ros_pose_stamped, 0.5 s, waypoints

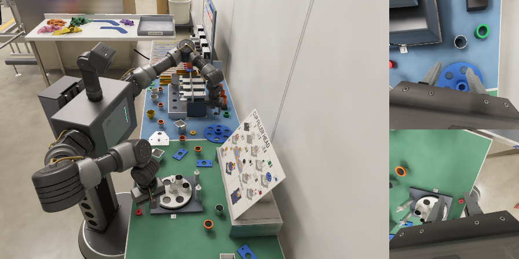R 410 -299 1017, 0 0 -100, -67 -74 0, 46. L 480 526 907, 0 25 -97, 100 2 0, 60. Base. Camera 696 -807 1869, -19 75 -64, 96 27 3
right_pose: {position: {x: 0.4104, y: -0.2990, z: 1.0175}, orientation: {x: 0.933, y: -0.359, z: -0.001, w: 0.001}}
right_gripper: {position: 0.0461}
left_pose: {position: {x: 0.4797, y: 0.5258, z: 0.9074}, orientation: {x: -0.696, y: -0.707, z: -0.089, w: 0.090}}
left_gripper: {position: 0.0600}
base: {forward: 0.0000, left: 0.0000, turn_left: 0.000}

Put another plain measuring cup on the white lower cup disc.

right_pose: {position: {x: 0.4105, y: -0.2994, z: 1.0173}, orientation: {x: 0.933, y: -0.359, z: -0.001, w: 0.001}}
left_pose: {position: {x: 0.4870, y: 0.6007, z: 0.8837}, orientation: {x: -0.570, y: -0.811, z: -0.075, w: 0.107}}
base: {forward: -0.0001, left: 0.0000, turn_left: 0.000}
